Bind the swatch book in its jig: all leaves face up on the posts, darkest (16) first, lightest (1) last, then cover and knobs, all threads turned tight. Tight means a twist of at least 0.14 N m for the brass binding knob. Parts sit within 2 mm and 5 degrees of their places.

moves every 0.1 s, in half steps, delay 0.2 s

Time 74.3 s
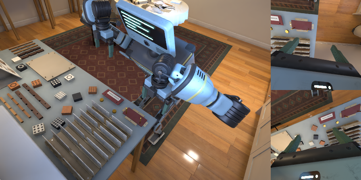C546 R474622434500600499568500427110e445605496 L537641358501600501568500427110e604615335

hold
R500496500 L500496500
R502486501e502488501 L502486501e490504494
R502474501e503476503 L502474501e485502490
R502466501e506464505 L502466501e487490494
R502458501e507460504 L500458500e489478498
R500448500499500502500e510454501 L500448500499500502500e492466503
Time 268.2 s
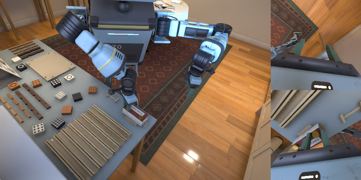C546 R508679383500600500457500590033e450575397 L593658400500600500486500401073e638599462

hold
hold
R500502500502450501500
R500502500500400500500
R498500499500382500500
R500500500500382500500
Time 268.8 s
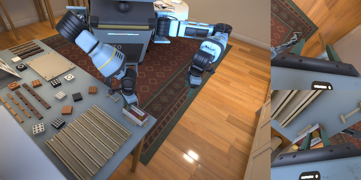C546 R508679383500600500446500584033e450576397 L593658400500600500486500401073e638599462

R500500500501380498500
R500500500501380498500
R500500500500380500500e487518494
R500500500500382500500
R500500500501382498500
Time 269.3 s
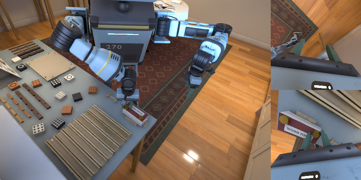C546 R508679383500600500401500488033e443583393 L593658400500600500486500401073e638599462

R500500500501380498500
R500500500501380498500e490512497
R500502500500382500500
R500500500498382499500
R500500500501382498500
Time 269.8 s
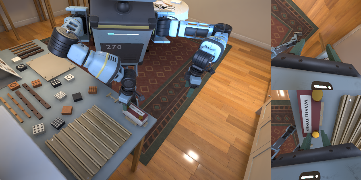C546 R508679383500600500468500405033e440588392 L592658400500600500486500401073e638599462

R500500500501382498500
R500502500500380500500e497514497
R500500500500382500500
R502500501500382500500
R500500500500382500500e498508499
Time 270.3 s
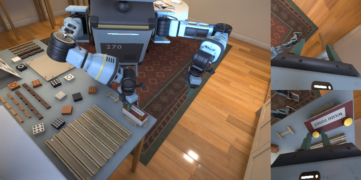C546 R508679383500600500571500430033e438593391 L592658400500600500486500401073e637599462

R500500500500382500500
R500500500501382498500
R500502500503382500500e496510499
R500500497500382500500
R500500500500388500480
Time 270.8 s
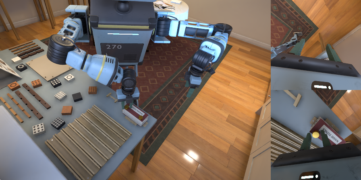C546 R508679384500600500594500533033e436596390 L593658400500600500486500401073e637599462

R499500502500430500500
R500500500500474500500
hold
R500500500500506500500
R500500500500544500500
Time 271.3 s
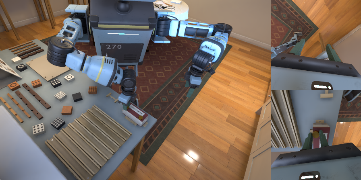C546 R508679383500600500545500589023e436598390 L593658400500600500486500401073e637599462

R500500500500586500500e504488501
R500500500499610502500
R500500500499616502500
R500500500500620500500
R500500500500620500500e506486502
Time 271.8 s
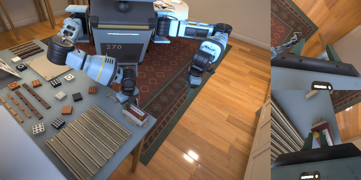C546 R508679383500600500585500553023e436596390 L593658400500600500486500401073e638599462

R500500500499620502500
R500500500500618503500
R500500500502620501500e506486502
R500500500500618500500
R500500500499620502500
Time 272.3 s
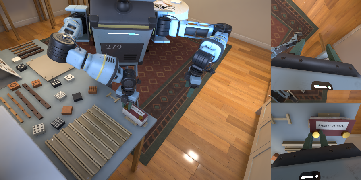C546 R508679383500600500584500446023e437594390 L593658400500600500486500401073e637599462

R500500500502618501500
R500500500500618500500e510484503
R500500500499620502500
R500500500499620502500
R500500500500620500500e513478506
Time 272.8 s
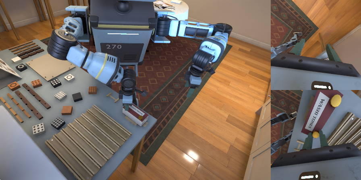C546 R508679383500600500489500401023e439590391 L592658400500600500486500401073e637599462

R500500500500620500500
R500500500499620502500
R500500500499618502500
R500500500500618500500
R500500500502618501500e522474511
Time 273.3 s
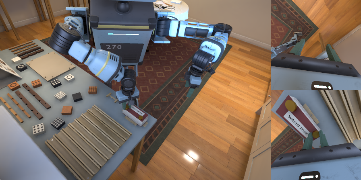C546 R508679383500600500402500478023e443583393 L593658400500600500486500401073e638599462

R500500500500618503500
R500500500500618503500
R500500500500616503510
R500500500502578501500
R500500500500532500500
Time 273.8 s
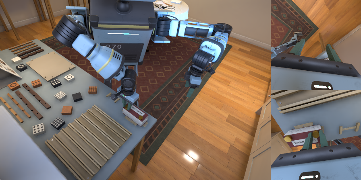C546 R508679383500600500429500570023e448578396 L593658400500600500486500401073e637599462

hold
R499500502500496500500
R500500500500458500500
R500500500500412500500
R500500500500388500500
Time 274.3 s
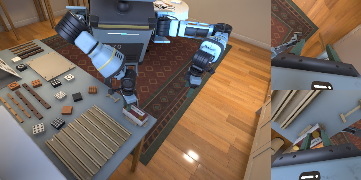C546 R508679383500600500458500591033e450576397 L593658400500600500486500401073e637599462

R500500500500382500500
R500502500500380500500
R500500500500382500500
R500500500501382498500e485520493
R500500500501380498500
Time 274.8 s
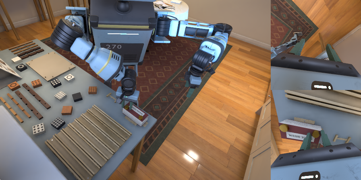C546 R508679383500600500401500515033e444582394 L593658400500600500486500401073e637599462

R500500500500380500500
R500500500500382500500
R500500500500382500500e493514496
R500502500501382498500
R500500500501380498500
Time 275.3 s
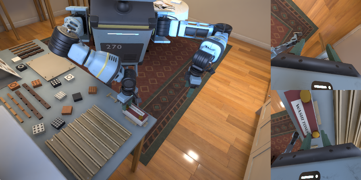C546 R508679383500600500444500417033e440588392 L593658400500600500486500401073e637599462

R500500500500380500500
R500500500500382500500e494512498
R500500500501382498500
R500500500501382498500
R500500500500380500500e498508499
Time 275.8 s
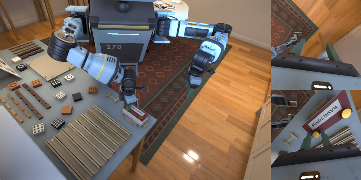C546 R508679383500600500550500413033e438593391 L593658400500600500486500401073e638599462

R500500500500380500500
R500500500500382500500
R500502500500382500500e496510499
R500500500501380498500
R500500500501382498500
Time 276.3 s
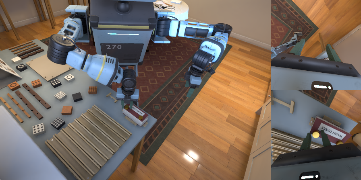C546 R508679383500600500600500507033e436596390 L593658400500600500486500401073e638599462

R500502500500386500480e498508499
R500500500500422500500
R500498500500466500500
hold
hold
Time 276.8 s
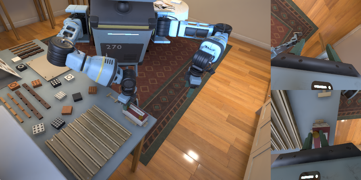C546 R508679383500600500548500588024e436598390 L593658400500600500486500401073e638599462

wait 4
R502496501
hold
hold
R500498500500548500500
R500498500500596500500e504490501
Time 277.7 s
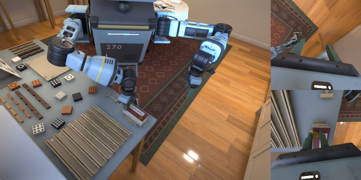C546 R508679384500600500545500589023e436598390 L593658400500600500486500401073e638599462

R500498500500614500500
R500498500499616502500
R500498500499618502500
R500500500500618500500e503484503
R500500500500620500500
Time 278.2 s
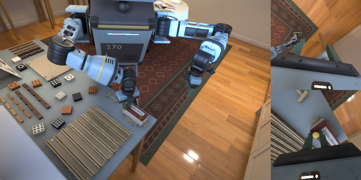C546 R508679383500600500598500520023e437596390 L593658400500600500486500401073e638599462

R500498500499620502500
R500498500500620500500
R500500500500618500500e506486502
R500500500499618502500
R500498500499618502500
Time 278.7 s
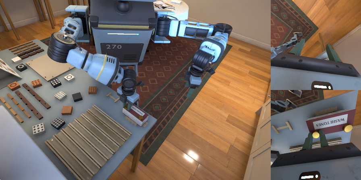C546 R508679383500600500569500427023e438594390 L593658400500600500486500401073e637599462

R500498500500620500500e505482504
R500498500500620500500
R500498500500618500500
R500500500500618500500e512482505
R500500500499620502500
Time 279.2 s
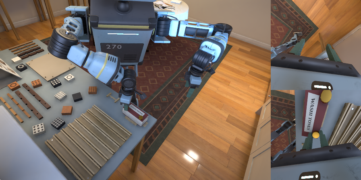C546 R508679383500600500465500406023e440589391 L593658400500600500486500401073e637599462

R499498502500620503500
R500498500500618500500
R500498500500620500500e516476509
R500498500500620500500
R500498500500618500500
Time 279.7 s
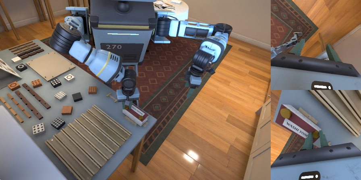C546 R508679383500600500400500491023e443584393 L593658400500600500486500401073e638599462

R500500503500618500500e521474513
R500498500500614503510
R500498500500574503500
R500498500500528500500
hold
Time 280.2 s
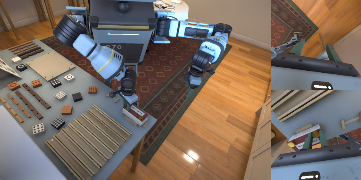C546 R508679384500600500447500585029e448577396 L592658400500600500486500401073e638599462

R498500499500494500500
R500500500500454500500
R502500501500408500500
R500502500500386500500
R498500499501382498500
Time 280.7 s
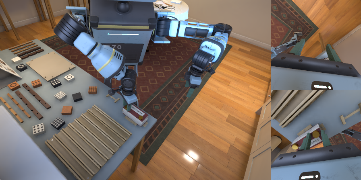C546 R508679383500600500446500584033e448577396 L593658400500600500486500401073e638599462

R498500499501382498500
R500500500500382500500e488516492
R502500501500382500500
R502500501501382498500
R501500498501380498500
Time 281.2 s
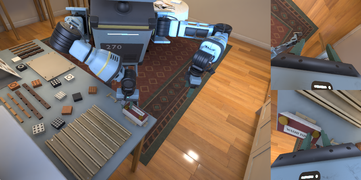C546 R508679383500600500401500490033e443584393 L592658400500600500486500401073e638599462

R498500499500382500500e488518495
R500500500498382499500
R500500500501380498500e494510498
R499502502503380500500
R501500498500382500500
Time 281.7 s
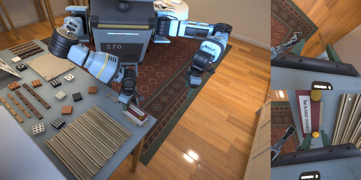C546 R508679383500600499465499406033e440590391 L593658400500600500486500401073e637598462

R500500500500380497500
R500500500501380498500
R500500500500382500500e498506499
R500500500500382500500
R500500500500380500500
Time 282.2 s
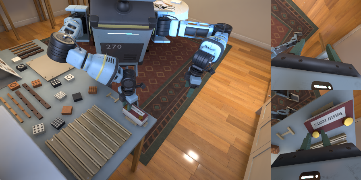C546 R508679383500600500577500436033e437594390 L592658400500600500486500401073e637599462

R500500500500382500500
R500500500500384500500
R500500500501386498500e498508499
R500500500500388500500
R500500500500388500479
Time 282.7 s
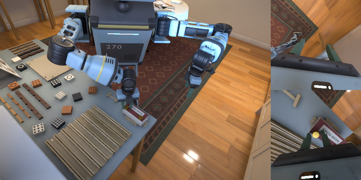C546 R508679383500600500595500531033e436597390 L593658400500600500486500401073e638599462

R500500500502420501500
R500500500500466500500
R500500500
hold
hold
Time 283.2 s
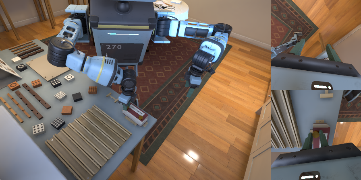C546 R508679383500600500545500589023e435599390 L593658400500600500486500401073e638599462

hold
hold
R500502500
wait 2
R500502500500548500500e504492501
R500502500500598500500
R500502500500614500500
R500502500500614500500e507492501
R500502500499614502500
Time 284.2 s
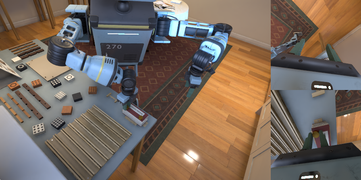C546 R508679383500600500574500568023e436597390 L593658400500600500486500401073e637599462

R500502500499616502500
R500502500500616500500e504492501
R500502500502616501500
R500502500502614501500e509488502
R500502500500616500500
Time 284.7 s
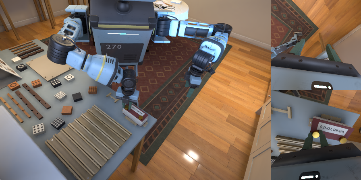C546 R508679383500600500590500457023e437595390 L592658400500600500486500401073e637599462

R500502500499616502500
R500502500499616502500
R500502500500614500500e507482504
R500502500500616500500
R500502500499616502500
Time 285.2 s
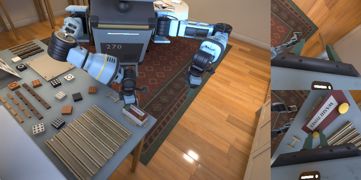C546 R508679383500600500515500401023e438592391 L593658400500600500486500401073e637599462

R500502500499616502500
R500502500500614500500e512482505
R500502500500608500500
R500502500500584503500
R500502500500556503500
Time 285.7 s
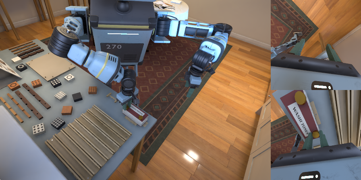C546 R508679383501600500419501441023e441587392 L592658400500600500486500401073e637599462

R500502500500542500500
R500502500500538500500
R500502500499538502500
R500502500499538502500
R500502500500538500500
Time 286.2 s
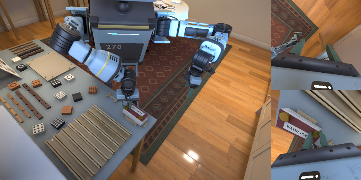C546 R508679383500600500400500494023e442585393 L593658400500600500486500401073e638599462

R500502500500538500500
R500502500502538501500e512490505
R500502500502540501500
R500502500500540500500
R500502500499536502500
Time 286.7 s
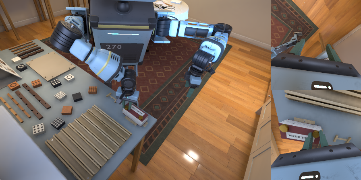C546 R508679383500600500404500529023e444583393 L592658400500600500486500401073e638599462

R500502500500528503500
R500502500500520500500
R500500500500500500500
hold
hold
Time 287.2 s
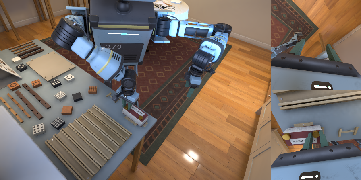C546 R508679383500600500417500555023e445581394 L593658400500600500486500401073e637599462

hold
hold
R500500500500502500500
R500500500500508500500
R500500500500518500500
R500500500500526500500
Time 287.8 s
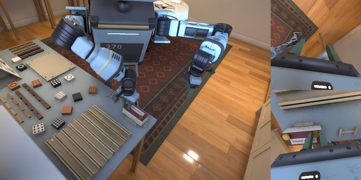C546 R508679383500600500416500554023e445581394 L593658400500600500486500401073e637599462

R500500500500526500500
R500500500500522500500
R500500500500514500500
R500500500500508500516
hold
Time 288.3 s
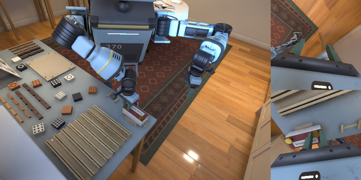C546 R508679383500600500427500569024e446580395 L593658400500600500486500401073e637599462

hold
hold
R500498500
R500492500
R498482499
R491464498
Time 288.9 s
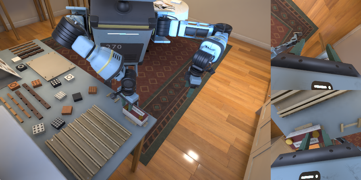C546 R508679383500600500429500570040e446580395 L593658400500600500486500401073e637599462

R480448499
R456436499500498500500
R432432499
R412438498
R405452497503500500530e392484515
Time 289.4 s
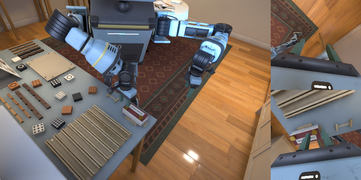C546 R503668383500600499428501570040e439572397 L593658400500600500486500401073e637599462

R412470498e402500513
R430488498e423512510
R459496499e452516504
R483500498e476518498
Re491508498
